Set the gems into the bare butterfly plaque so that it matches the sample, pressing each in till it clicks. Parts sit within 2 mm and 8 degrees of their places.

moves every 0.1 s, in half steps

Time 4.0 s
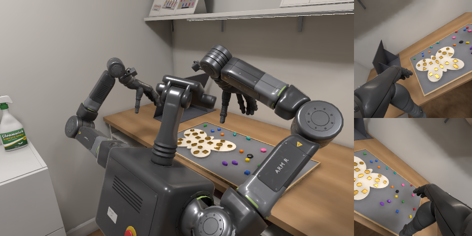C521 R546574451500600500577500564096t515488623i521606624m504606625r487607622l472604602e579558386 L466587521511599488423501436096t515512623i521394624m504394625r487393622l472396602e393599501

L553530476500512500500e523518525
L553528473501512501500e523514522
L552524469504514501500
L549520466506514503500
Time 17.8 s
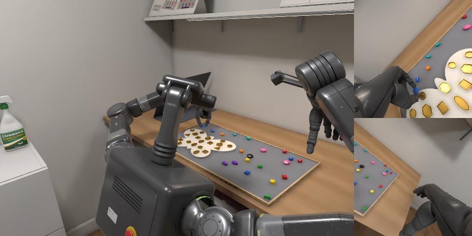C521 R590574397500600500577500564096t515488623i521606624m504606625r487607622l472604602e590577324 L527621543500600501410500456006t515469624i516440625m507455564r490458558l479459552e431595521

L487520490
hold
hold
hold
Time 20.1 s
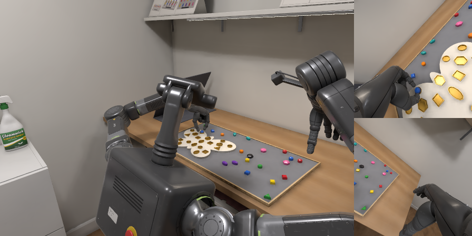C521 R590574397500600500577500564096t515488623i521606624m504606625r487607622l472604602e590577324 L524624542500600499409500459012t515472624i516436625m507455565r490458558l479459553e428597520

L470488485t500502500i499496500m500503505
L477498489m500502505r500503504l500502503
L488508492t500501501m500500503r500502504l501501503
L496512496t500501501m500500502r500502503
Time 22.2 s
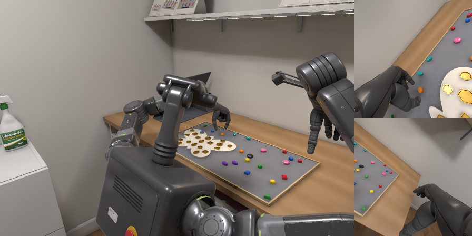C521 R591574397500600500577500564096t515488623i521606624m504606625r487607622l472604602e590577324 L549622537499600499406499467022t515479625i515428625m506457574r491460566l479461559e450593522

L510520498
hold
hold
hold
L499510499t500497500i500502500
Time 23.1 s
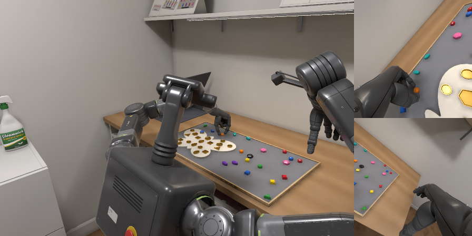C521 R590574397500600500577500564096t515488623i521606624m504606625r487607622l472604602e590577324 L550629537500600500406500467008t515469625i515436625m506457574r491460566l479461559e450596523

L499506499t500497500i500504500m500499500r499500500l500500501
Lt500496499i500504499m500500499l501500500
Lt500495499i500503499m500500498r500500498l500500498
Lt501493498i501505499m500500497
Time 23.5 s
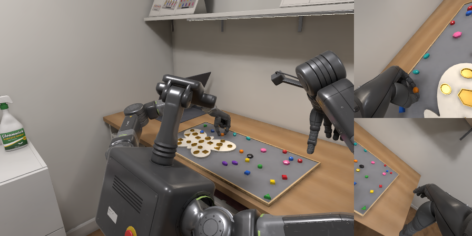C521 R590574397500600500577500564096t515488623i521606624m504606625r487607622l472604602e590577324 L550629537501600500406501467007t515469625i515439625m506456573r490460565l479461559e450597523

Lm500500497r500500497
Lm500500497r500500497l501499498
L500498500t501492498i501505498m500500497l501499498
L500492500m500500497r500499497l501499498
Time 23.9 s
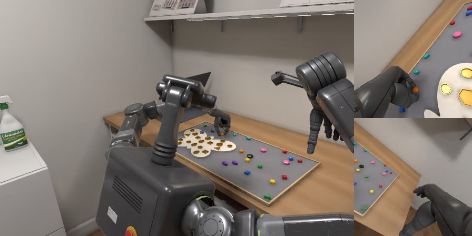C521 R590574397500600500577500564096t515488623i521606624m504606625r487607622l472604602e590577324 L550629537500600500406500467006t515468624i516439625m506456569r490460561l479460555e450597523

L497478500m500500497l500500498
L493462499500498500500i500506498m500500497r500499498l500500498e500478497
L478450506r500499498l500499498e491478497
L455446515500496500500e472486498
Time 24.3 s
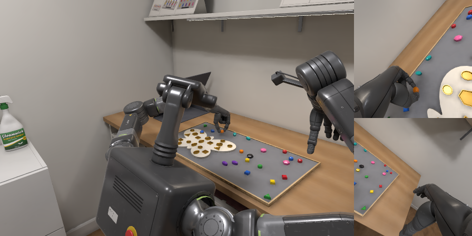C521 R590574397500600500577500564096t515488623i521606624m504606625r487607622l472604602e590577324 L548624537500600500406500466005t515467624i515439625m506456565r490458558l478459553e449594523

L429456529500496500500e452496498
L408472536500494500500t501494499i501505499e429504496
L395488541500494500500t500496499i500503500r500500501l500501501e416512492
L389498541500494500500m500500501e412518488
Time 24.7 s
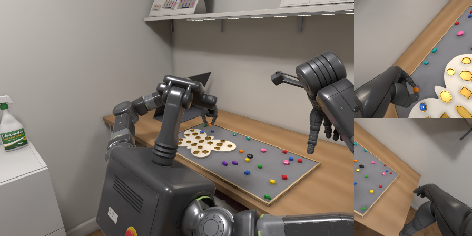C521 R590574397500600500577500564096t515488623i521606624m504606625r487607622l472604602e590577324 L532618544501600500407501462006t515467624i515438625m506456565r490458558l478459552e436594522

L400506538500494500500i500504499m500500502r500500502l501501502
L419518530i501505498
L445524520499498501500
L471524511
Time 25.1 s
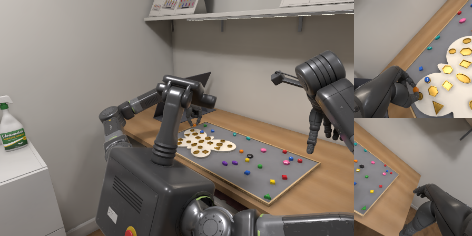C521 R590574397500600500577500564096t515488623i521606624m504606625r487607622l472604602e590577324 L515621550501600500408501460006t515468624i516438625m506456567r490458560l479460554e422598519

L486518503
hold
L499500499
hold
hold
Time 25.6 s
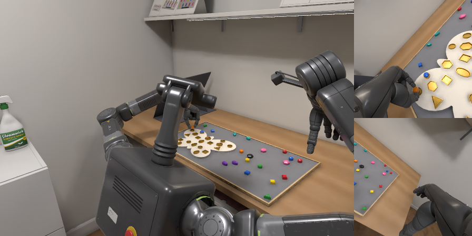C521 R590574397500600500577500564096t515488623i521606624m504606625r487607622l472604602e590577324 L514624551500600500409500460006t515468624i516438625m506456567r490458560l479460554e421599518

L499498499500498500500
hold
L497504497501498501500
L497510497501498501500
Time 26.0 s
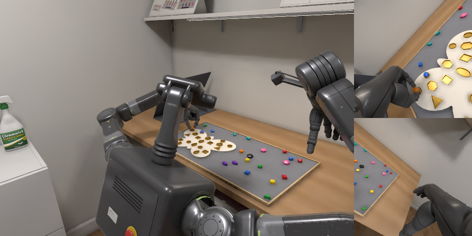C521 R590574397500600500577500564096t515488623i521606624m504606625r487607622l472604602e590577324 L514624551500600500409500459006t515468624i516438625m506456567r490458560l479460554e421599518

L499514499
L499512499
L500508497
L499506499
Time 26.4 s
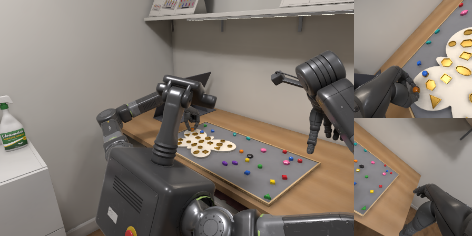C521 R590574397500600500577500564096t515488623i521606624m504606625r487607622l472604602e590577324 L514627550500600500409500458006t515468624i516438625m506456567r490458560l479460554e420600518

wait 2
L499502499
Lt501494499
Li501506499
L499500499t500497499i500503499
L499498499t500501500i500500499
L499496499i500499500
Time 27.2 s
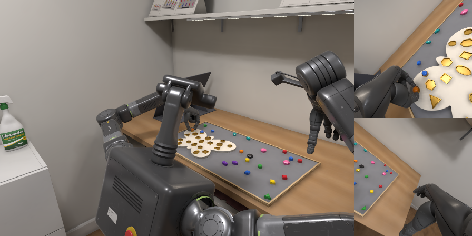C521 R590574397500600500577500564096t515488623i521606624m504606625r487607622l472604602e590577324 L514627551500600500409500458006t515468624i516438625m506456567r490458560l479460554e420600518

L499494499t500502500i500498500
L499488499t500503500i500498500
L499480499t500503500i500497500
L491476495t500504500m500500502r500500502l500500502
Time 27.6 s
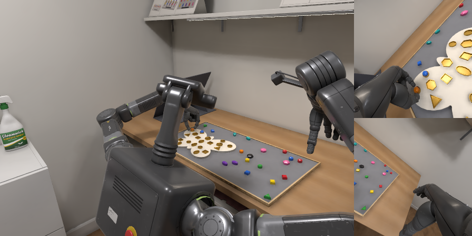C521 R590574397500600500577500564096t515488623i521606624m504606625r487607622l472604602e590577324 L513625551500600500409500458011t515471624i516435625m506456567r490458560l479460554e420600518

L478478488i499498501r500502503l500501502
L471486484t500503500i499498501m500499503r500502503l500501504
L474494486m500499503r500501503
L484502490m500500502
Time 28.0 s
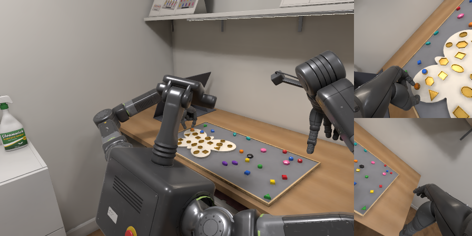C521 R590574397500600500577500564096t515488623i521606624m504606625r487607622l472604602e590577324 L509623548500600500409500458016t514474624i515432626m506455570r490460564l479461558e417600517

L494510494m500500502r500500502l500500501
L497510497m500500502
L499506499
Lm500500502
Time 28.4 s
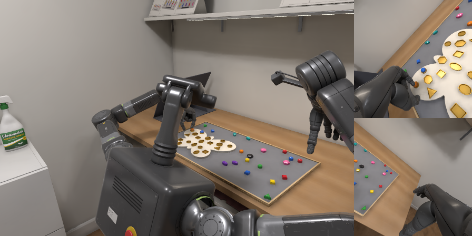C521 R590574397500600500577500564096t515488623i521606624m504606625r487607622l472604602e590577324 L508624548501600501409501458016t514475624i515432626m507456573r490460566l478461559e415600516

hold
Lm500501501
Lt500502500i500497500
L499498499t500503500i500495500
L501490499
L510478498500504500500t501501500i500495500
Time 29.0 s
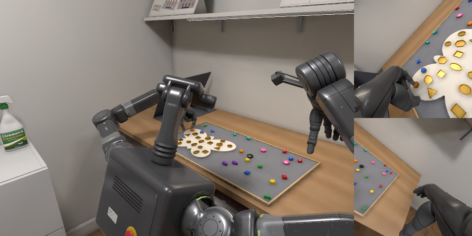C521 R590574397500600500577500564096t515488623i521606624m504606625r487607622l472604602e590577324 L508623548500600500409500458020t514477624i515429625m507457574r490460566l478461559e416600516

L525468499500510500500i500499500
L551468499500516500500i500501500e554476518
L578478500500520500500
L599490500501526501500
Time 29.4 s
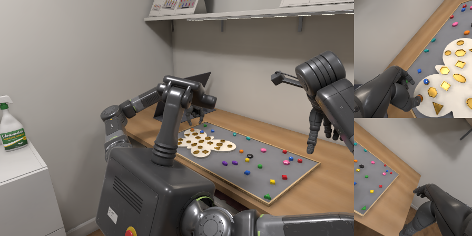C521 R590574397500600500577500564096t515488623i521606624m504606625r487607622l472604602e590577324 L520618548500600500405500469020t515478624i515428625m507457574r490460566l478461559e425597519

L608500500500528500500
L595512499501526499500
L572520500501520499500
L542524499501512499500
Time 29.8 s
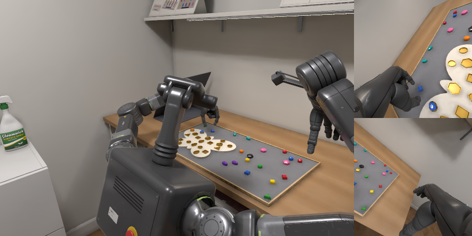C521 R590574397500600500577500564096t515488623i521606624m504606625r487607622l472604602e590577324 L536621549499600500401499484020t515477624i515428625m507457574r490460566l478461559e443596523

L520522500501506499500
L506514500
L500506500
hold
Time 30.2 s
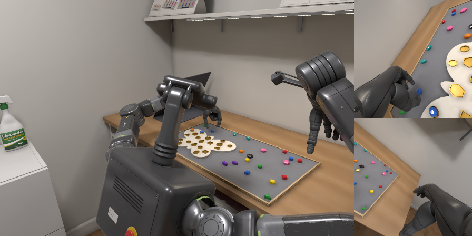C521 R590574397500600500577500564096t515488623i521606624m504606625r487607622l472604602e590577324 L539624549500600500401500486020t515477624i515428625m507457574r490460566l478461559e445597523

hold
hold
L497510497499502499500t500494500i500506500
L497522497t500489500i500511500
L499528499t500491500e497506500
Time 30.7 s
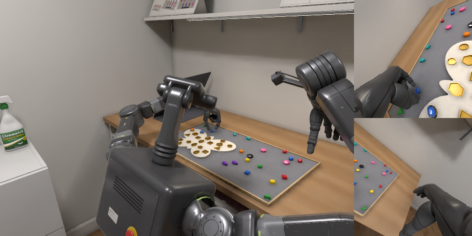C521 R590574397500600500577500564096t515488623i521606624m504606625r487607622l472604602e590577324 L539627549500600500401500487009t515470624i515436626m507457574r490460566l478461559e444598523

L499520499t500495499i500505499m500500499r500500499
L500512497t500499500i500502500m499500500r500500501
Li500501500
L499502499t500496499i501505499m500500499r500499499l501500499
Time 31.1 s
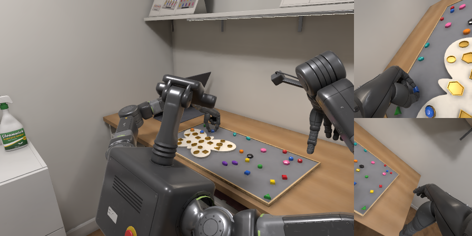C521 R590574397500600500577500564096t515488623i521606624m504606625r487607622l472604602e590577324 L539629549501600500401501487005t515468624i515439625m506457574r490460566l478461559e443598523

L499502499m500500497r500500497l501500497
Li501505499
Lt500496499m500500497r500500497l500500498
Lm500500497l500499498
L499496499t501494498i501506498m500500497r500499497
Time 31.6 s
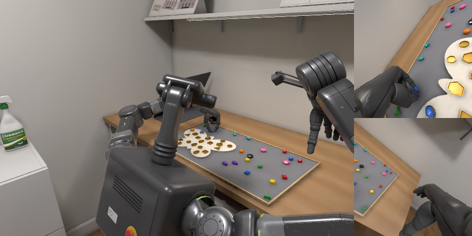C521 R590574397500600500577500564096t515488623i521606624m504606625r487607622l472604602e590577324 L539629549501600500401501487004t515467624i516440625m506456570r490460562l479461556e443598523

L499484499499498501500i501507498m500500497l500499498
L493466496500494500500m500500497r500499497l500499498
L484446490500486500500t501493498
L463444478501480501500m500499498l500499498
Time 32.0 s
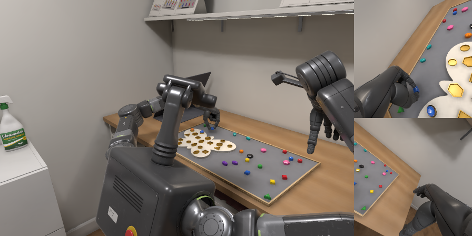C521 R590574397500600500577500564096t515488623i521606624m504606625r487607622l472604602e590577324 L539626549501600500401501485004t515467624i516440625m506456566r490459559l479459553e443597523

L438450463500472500500r499499499
L414466451500466500500
L398480444500462500500
L392492439499462501500
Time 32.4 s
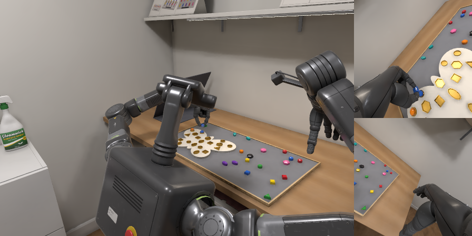C521 R590574397500600500577500564096t515488623i521606624m504606625r487607622l472604602e590577324 L523617540501600500407501462005t515467624i516440625m506455565r490458558l478458552e428596520

L391500438499462501500
L398506442499464501500
L412514450499470501500
L434522462499476501500
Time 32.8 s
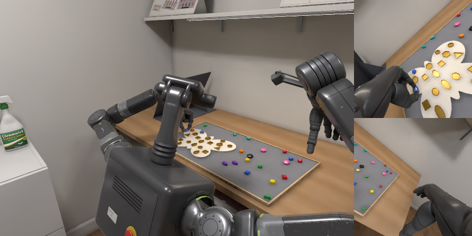C521 R590574397500600500577500564096t515488623i521606624m504606625r487607622l472604602e590577324 L504618529501600500419501441005t515467624i516440625m506455565r490458558l478458552e410600514

L458530474499482501500
L480528486499490501500
hold
L497502497
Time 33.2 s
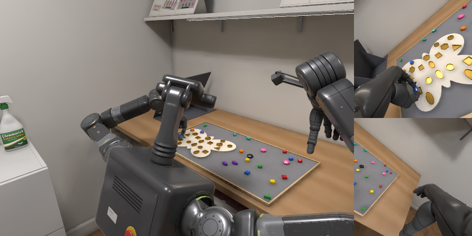C521 R590574397500600500577500564096t515488623i521606624m504606625r487607622l472604602e590577324 L498623525501600500425500434005t515467624i516440625m506455565r490458558l478458552e405602511

hold
hold
L499506499
L499512501501502501500
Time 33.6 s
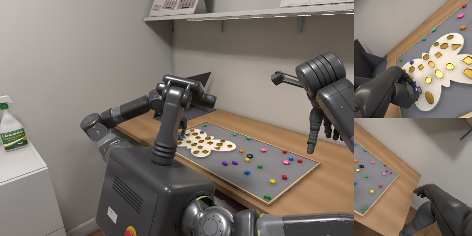C521 R590574397500600500577500564096t515488623i521606624m504606625r487607622l472604602e590577324 L498624525500600500425500434005t515467624i516440625m506455565r490458558l478458552e405602510

L497514500
L499510499
L500508497
L500508497
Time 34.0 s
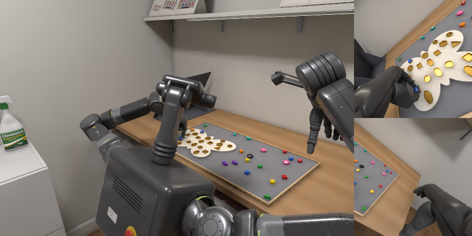C521 R590574397500600500577500564096t515488623i521606624m504606625r487607622l472604602e590577324 L498626525500600500424500435005t516467624i516440625m506455565r490458558l478458552e404603510

hold
hold
L499500499t501495499i501505498
L499498499t500498500i500502500
L497496497t500501500i500499500
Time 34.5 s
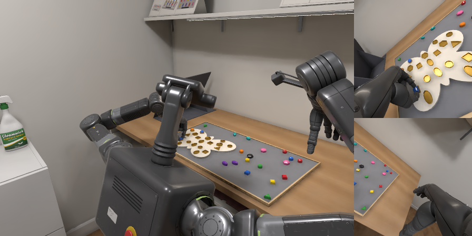C521 R590574397500600500577500564096t515488623i521606624m504606625r487607622l472604602e590577324 L498627525500600500424500435005t516467624i516440625m506455565r490458558l478458552e404603510

L497492497t500501500i500499500
L499486499t500502500i500498500
L497480497t500503500i500498500
L488478489t500504500i500496500m500500501
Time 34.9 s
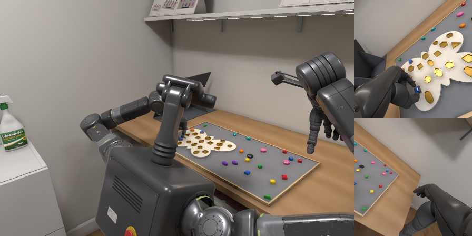C521 R590574397500600500577500564096t515488623i521606624m504606625r487607622l472604602e590577324 L498625525500600500424500435008t516469624i516437626m506455565r490458558l478458552e405603510

L478480479i499496500m500500502r500502503l500502504
L477488478t500503500i499497500m500503504r501503504l500501503
L483498483m500502505l500500503
L490508490m500500503r500500502l500500503
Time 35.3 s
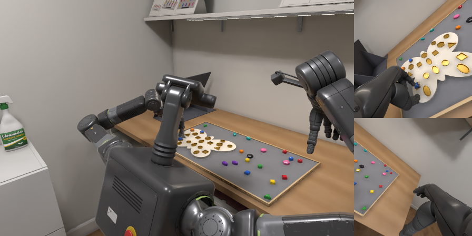C521 R590574397500600500577500564096t515488623i521606624m504606625r487607622l472604602e590577324 L494623522500600500424500435013t515473624i515433626m506458569r490461562l478460555e402603509

L496512496m500500502r500500502l500500502
L499508499m500500502r500500502l500500502
Lm500500502r500500502
Li500499500m500500502r500499502l501501502
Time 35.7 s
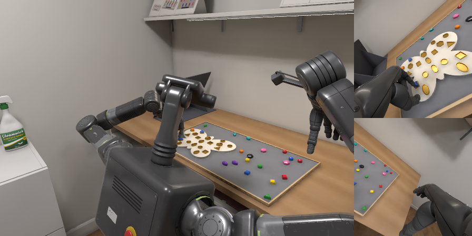C521 R590574397500600500577500564096t515488623i521606624m504606625r487607622l472604602e590577324 L494624521500600501424501435013t515473624i515433625m506458572r490461564l478460558e401603508

hold
Lm500499502
L499502499t500504500i500494500r500500501
L499494499i500493500
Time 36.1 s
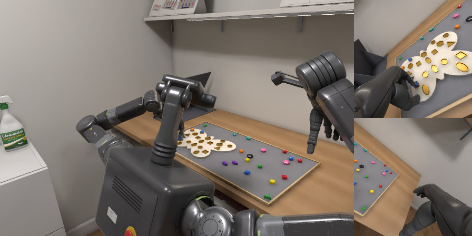C521 R590574397500600500577500564096t515488623i521606624m504606625r487607622l472604602e590577324 L494624521500600501424500435016t515475624i515432625m507457574r490460566l479461559e401603508

L501482496
L508466491
L523458475500498500500i500501500
Re499500499 L544462456e556466531
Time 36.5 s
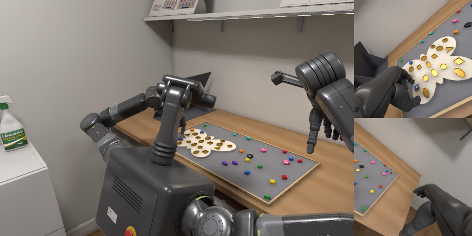C521 R590574397500600500577500564096t515488623i521606624m504606625r487607622l472604602e590577324 L497618519500600500424500434021t515477624i515427625m506457574r490460566l479461559e405602510

L566474439
L580484427500498500500
L587494420
L587498417500498500500
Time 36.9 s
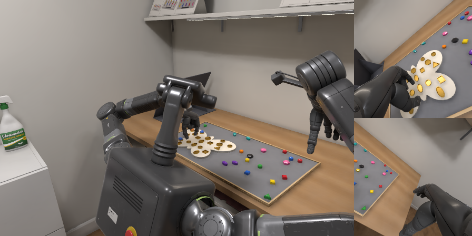C521 R590574397500600500577500564096t515488623i521606624m504606625r487607622l472604602e590576324 L513616505500600500425500434020t515477624i515428625m506457574r490460566l479461559e422593518

L588498416e624448518
L587498417500498500500e628450508
L589498419e630454497
L589498419e631456484
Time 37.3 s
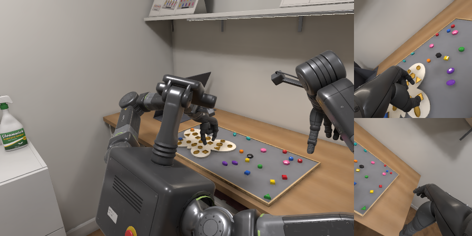C521 R590574397500600500577500564096t515488623i521606624m504606625r487607622l472604602e590576324 L531616489499600500426499433020t515477624i515428625m506457574r490460566l479461559e448583520

L587502420501498499500
L587504420
L575516427499498499500
L559528443499498499500
